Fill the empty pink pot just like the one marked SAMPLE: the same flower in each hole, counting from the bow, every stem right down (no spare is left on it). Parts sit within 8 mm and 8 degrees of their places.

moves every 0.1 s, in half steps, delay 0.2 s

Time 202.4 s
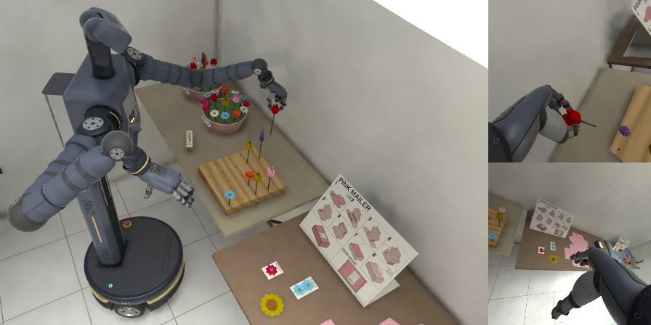C545 R462706421500600500600500500096t515488623i521606624m504606625r487607622l472604602e376704399 L554763615495600497400495500016t515476624i515434625m507455563r490458556l478458551e459743633

L472474599499500503500
L466478596499500503500
L459480595499498503500
L452484593498498505500
L447488591
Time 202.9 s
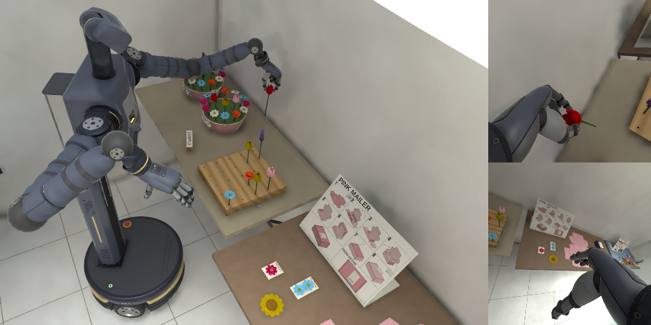C545 R462706421500600500600500500096t515488623i521606624m504606625r487607622l472604602e376704399 L546756642493600496400493500016t515476624i515434625m507455563r490458556l478458551e452738645

L442492589499500503500
L438496584499500503500
L432504580499500503500
L427514573499500503500
L426530565499500503500
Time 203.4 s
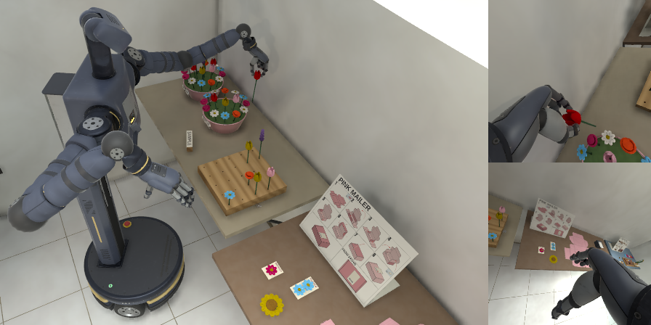C545 R462706421500600500600500500096t515488623i521606624m504606625r487607622l472604602e376704399 L530754667490599494400490500016t515476624i515434625m507455563r490458556l478458551e439736657

L428544553499500503500
L445556534499500503500
L465564516
L484556504e472516504
L495540498
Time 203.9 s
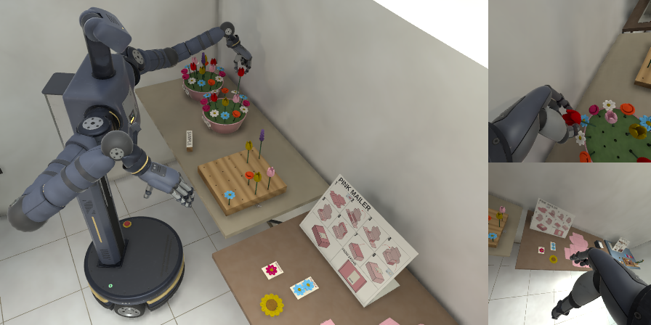C545 R461706421500600500600500500096t515488623i521606624m504606625r487607622l472604602e376704399 L512765681489599493401489500016t515476624i515434625m507455563r490458556l478458551e422741663

L497520497
L499506498
hold
hold
hold
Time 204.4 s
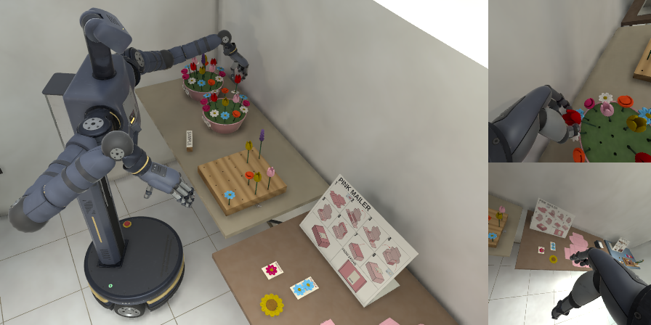C545 R462706421500600500600500500096t515488623i521606624m504606625r487607622l472604602e377705399 L511772681488599493401488500016t515476624i515434625m507455563r490458556l478458551e420742663

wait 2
L497516497498500501500
L494530496496500500500
L495532498
L497524499
L497516499
